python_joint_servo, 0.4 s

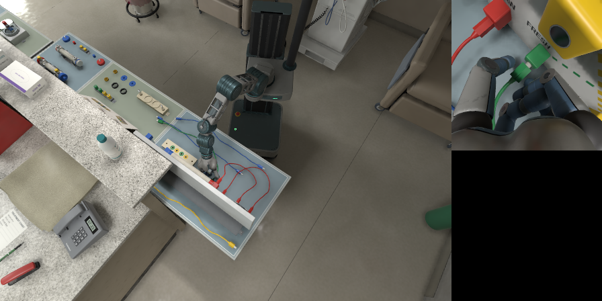R joints 14 18 47 89 -21 19 94, 739 -230 839, 51 8 -86, -34 -90 -29, 28, tips 0 -41 164, -17 0 125, 0 6 151, 23 0 95. Torso joints 578. Base. Camera 1176 -28 2247, -40 -9 -91, -15 99 -3
arm.servo_j([0.244, 0.318, 0.828, 1.546, -0.365, 0.323, 1.635])
arm.gripper.move(0.028)
arm.move_thumb(0.000, -0.041, 0.164)
arm.move_index(-0.017, 0.000, 0.125)
arm.move_middle(0.000, 0.006, 0.151)
arm.move_ring(0.023, 0.000, 0.095)
torso.move(0.578)
base.move(0.000, 0.000, 0.000)

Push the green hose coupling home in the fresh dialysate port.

arm.servo_j([0.243, 0.318, 0.827, 1.548, -0.364, 0.322, 1.636])
arm.gripper.move(0.049)
arm.move_thumb(0.000, -0.041, 0.159)
arm.move_index(-0.020, 0.000, 0.121)
arm.move_middle(0.000, 0.026, 0.158)
arm.move_ring(0.023, 0.000, 0.099)
